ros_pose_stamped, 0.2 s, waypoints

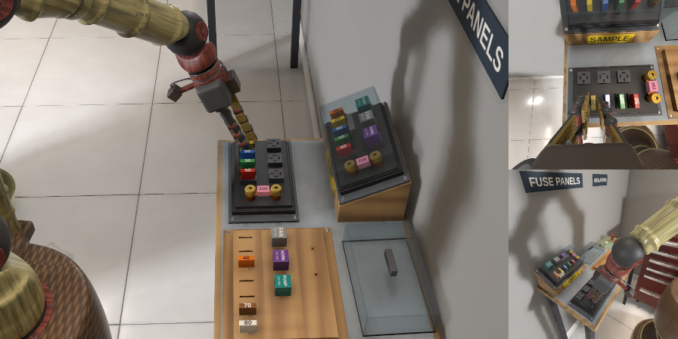R 421 414 51, 38 5 -92, 14 -99 1, 16. Camera 548 -600 906, -8 73 -68, 99 10 0
pose: {position: {x: 0.4206, y: 0.4145, z: 0.0510}, orientation: {x: -0.979, y: -0.067, z: -0.194, w: 0.011}}
gripper: {position: 0.0155}

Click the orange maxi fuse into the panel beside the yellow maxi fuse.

pose: {position: {x: 0.4142, y: 0.4118, z: 0.0681}, orientation: {x: -0.979, y: -0.067, z: -0.193, w: 0.013}}
